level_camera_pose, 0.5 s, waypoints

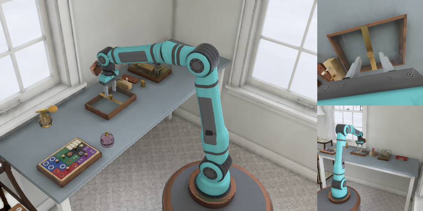R -248 1108 1557, 0 100 0, -58 0 -81, 52. Base. Camera 1956, 1 61 79, 100 -2 0
R438777639500600500442500419052 B500500500

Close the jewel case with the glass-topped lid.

R438785639500600500442500419034
